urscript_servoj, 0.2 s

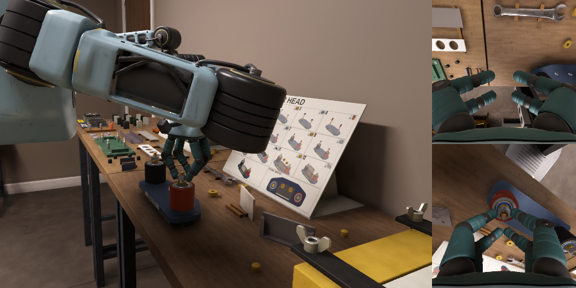R joints 69 38 -76 127 -103 100 143, 343 -84 113, 0 0 -100, -53 84 0, 18, tips 18 -17 131, 19 17 131, -19 7 129, -19 -9 129. L joints 106 66 -96 116 -81 94 -39, 423 261 205, 0 -1 -100, 2 -100 1, 24, tips 19 20 109, 19 -20 109, -19 -19 109, -19 20 109. Torso joints 735. Base. Camera 62 -745 334, 46 86 -21, 88 -47 3
servoj([1.2028, 0.6604, -1.3275, 2.2137, -1.8019, 1.7500, 2.5030]) # right
rq_move(213) # right
set_thumb([0.018, -0.017, 0.131]) # right
set_index([0.019, 0.017, 0.131]) # right
set_middle([-0.019, 0.007, 0.129]) # right
set_ring([-0.019, -0.009, 0.129]) # right
servoj([1.8474, 1.1516, -1.6796, 2.0198, -1.4050, 1.6453, -0.6861]) # left
rq_move(201) # left
set_thumb([0.019, 0.020, 0.109]) # left
set_index([0.019, -0.020, 0.109]) # left
set_middle([-0.019, -0.019, 0.109]) # left
set_ring([-0.019, 0.020, 0.109]) # left
set_torso([0.735])
set_base([0.000, 0.000, 0.0000])

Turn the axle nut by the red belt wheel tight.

servoj([1.2329, 0.6460, -1.3632, 2.2239, -1.7893, 1.7306, 1.9887]) # right
rq_move(190) # right
set_thumb([0.018, -0.023, 0.131]) # right
set_index([0.019, 0.022, 0.132]) # right
set_middle([-0.019, 0.019, 0.131]) # right
set_ring([-0.019, -0.019, 0.131]) # right
rq_move(200) # left
set_ring([-0.019, 0.019, 0.109]) # left
